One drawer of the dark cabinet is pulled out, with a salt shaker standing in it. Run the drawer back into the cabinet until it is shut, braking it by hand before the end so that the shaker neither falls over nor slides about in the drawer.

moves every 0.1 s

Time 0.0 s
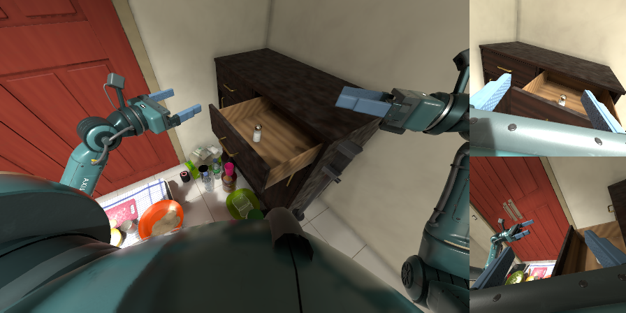C549 R555543329417507556555525579110e597598253 L465559356564507577577504436110e400600262

L500500500500500500460
L501502500498499500460
L503505501494497499460
L505509502490496498460
L506513502486494497460
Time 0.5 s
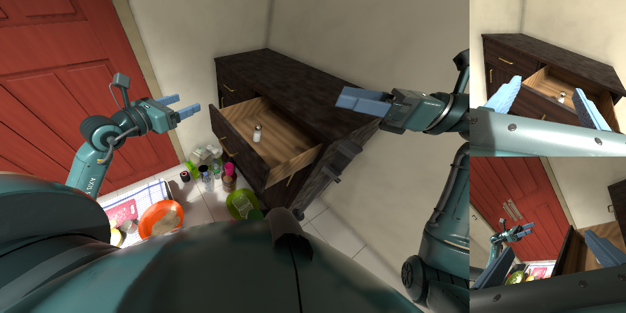C549 R555543329417507556556525579110e597598253 L467562357560515579580495440076e402602264

L507516502484493497461
L508516502483493497500
L508516501483493497500
L508516501483493497500
L508516501483493497500
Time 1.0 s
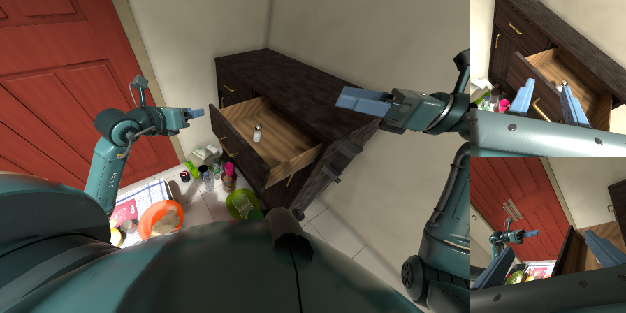C549 R555543329417507556556525579110e597598253 L471571358551537578586473457042e411605272

L507516501483493497500
L508516501484493497500
L508516501484493498500
L508516500483493498500
L508515500483493497500
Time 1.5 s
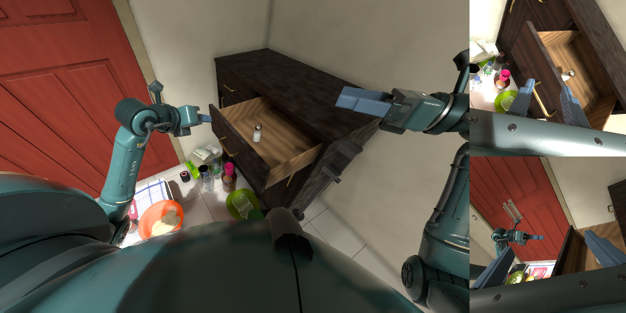C549 R555543329417507556556525579110e597598253 L475580358543558569589458480042e420605281

L508515500483493497500
L508516500483493497500e506494516
L508516500483493497500e495489517
L508515500483493497500e490486518
L508515499484493497500e491486517
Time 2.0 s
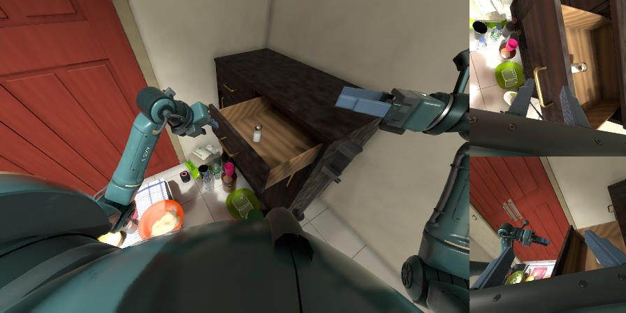C549 R555543329417507556556525579110e597598253 L480589358538576553587451508042e422601291

L508516499484493497500e492487515
L508515499483494497500e493486515
L507514500483494497500e494485515
L507514500484493497500e495487513
L507515499484493497500e503493510
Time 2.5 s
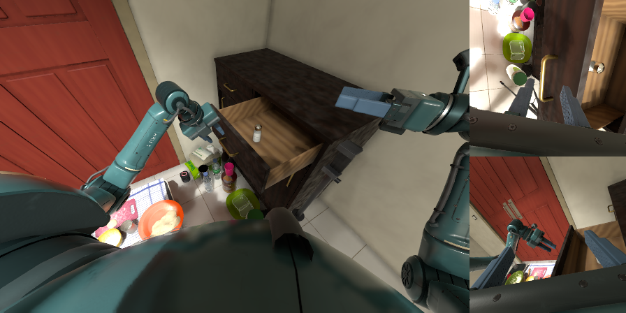C549 R555543329417507556556525579110e597598253 L484597358537587532581453535042e418594299

L506512500486494497500e507498507
L505508500490496498500e504498505
L503505500494498499500e501497503
hold
hold
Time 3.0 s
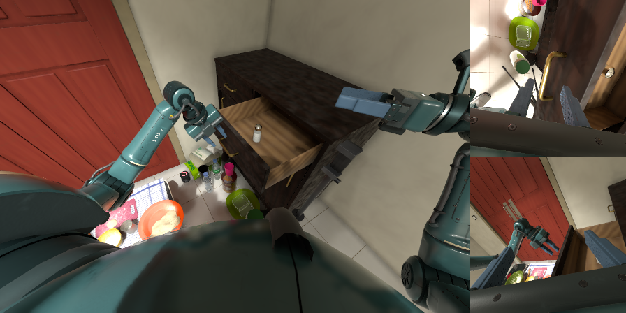C549 R555543329417507556555525579110e597598253 L486601358538590522578456545042e420592301

L500501500501500500483
L502509502
L505517503500500500500
L507524504
L508526505
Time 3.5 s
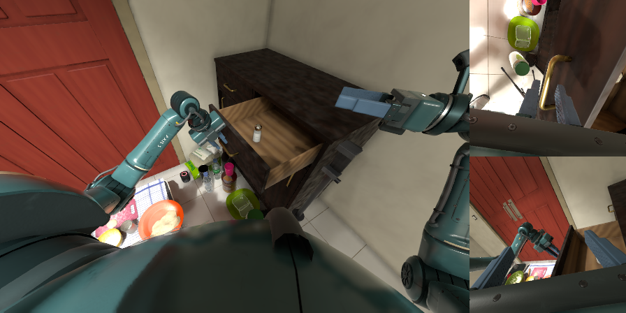C549 R555543329417507556555525579110e597598253 L488607359538590522578456545025e421594300

L507521505
L506515503
L503507501
L501502500
hold
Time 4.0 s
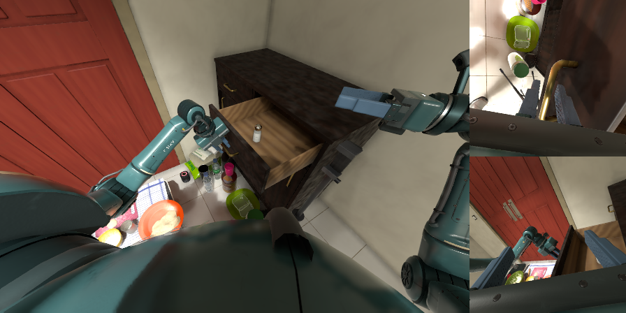C549 R555543329417507556555525579110e597598253 L490614360538590522578456545025e422596298

L500500500500500500475
hold
hold
hold
hold
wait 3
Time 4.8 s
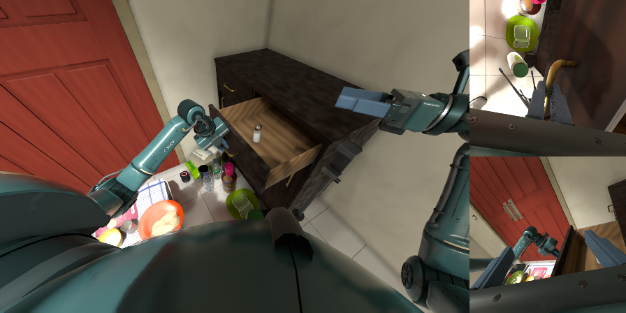C549 R555543329417507556555525579110e597598253 L490614360538590522577456546010e422596298

L503500502
L507500504501501500500
L516500510501501499500
L524500514502501498500
L531500518502501497500
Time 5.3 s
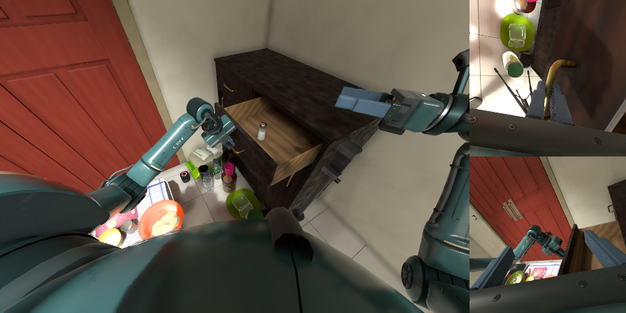C549 R555543329417507556555525579110e597598253 L496614364539589523577455546010e428595301

L535500521502501496500
L537500522502501496500
L536500522503501497500
L536500521503501497500
L535500521502501497500
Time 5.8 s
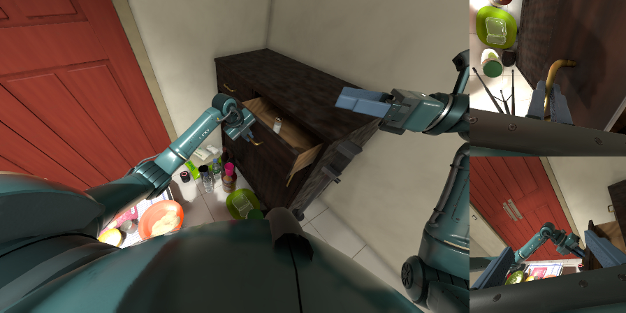C549 R555543329417507556556525579110e597598253 L516614375543586526574450544010e444591309

L536500522502501497500
L536500522503501497500
L533500520503501497500
L529500518502501497500
L526500516502501497500
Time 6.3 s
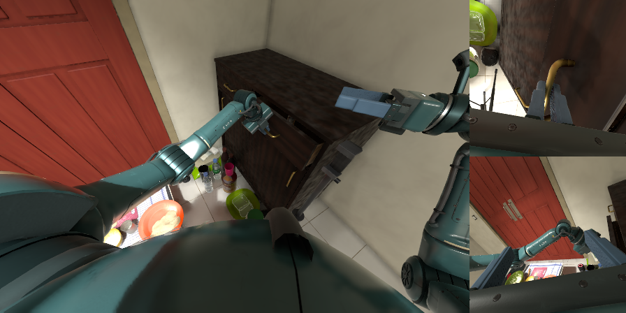C549 R555543329417507556556525579110e597598253 L536614387548583528571444542010e461582314

L522500513
L517500511501501498500
L513500508
L509500506
L506500504501500499500
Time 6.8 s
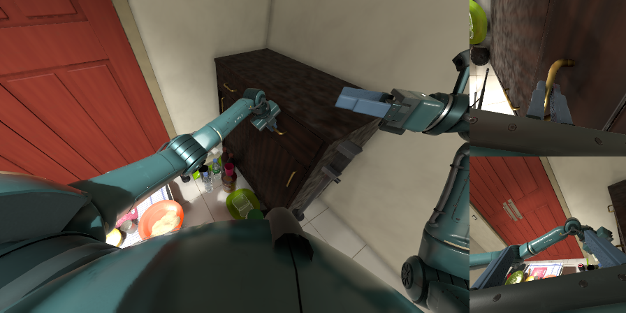C549 R555543329417507556556525579110e597598253 L544614391550582529570442542010e470575316

L503500503
L503500502
L502500502
L502500502
hold
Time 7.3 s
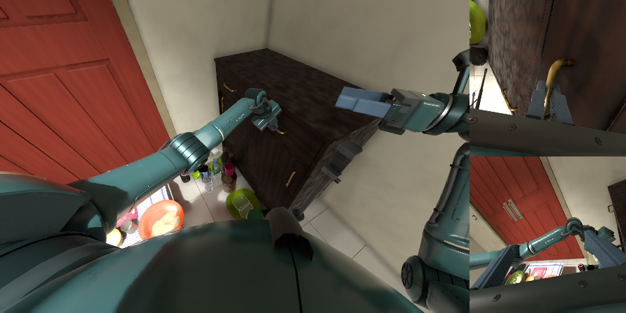C549 R555543329417507556555525579110e597598253 L545614392550582529570442542010e472573316

hold
L501500502501501500500
hold
L502500502
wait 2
L503500503
hold
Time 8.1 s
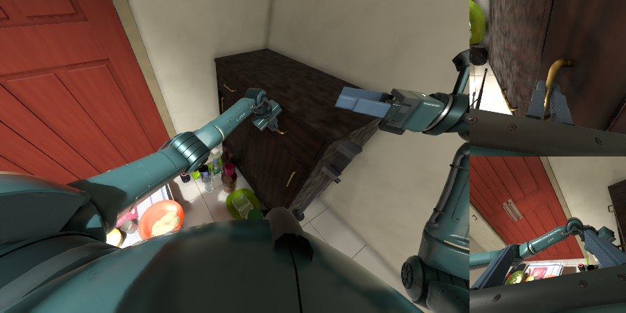C549 R555541324418507556556525579110e597596248 L546613387550582529570442541010e473571312

L504500503
hold
hold
L502500502502500499510
L501500501502500499515
L500500500
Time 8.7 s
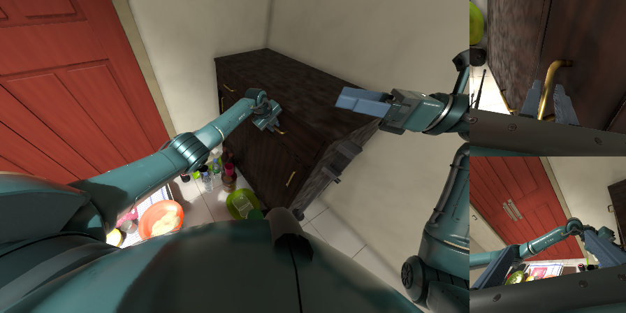C549 R555543329417507556555525579110e597598253 L545614392550581530570441541025e472573316

hold
hold
hold
L497495498
L492490496
L484482491e483514498
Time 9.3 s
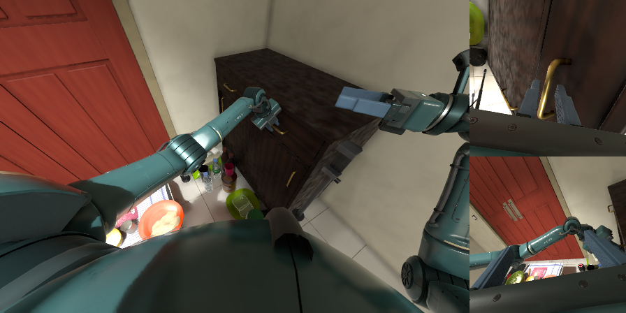C549 R555543329417507556555525579110e597598253 L543612391550581530570441541025e469575316

L477475486500501500540
L470474482500500500540
L465477480499500500540
L462482478499500500532
L463487479
